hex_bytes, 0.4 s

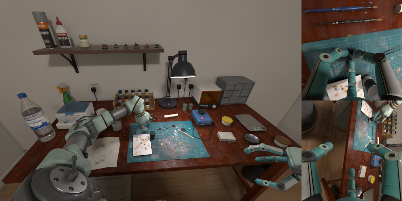R 383 432 263, -59 68 43, 25 -35 90, 90, tips 0 -58 147, 44 25 147, -44 25 147. L -33 597 632, 19 94 28, 86 -30 41, 20, tips 0 18 146, 16 -9 146, -16 -9 146. Camera 1371, 0 53 85, 100 0 0

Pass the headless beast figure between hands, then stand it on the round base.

7F77F783E8707A64C59658008817FF7667A680089A7A68007E383D81289890F4BEF65800800800800800800800800800
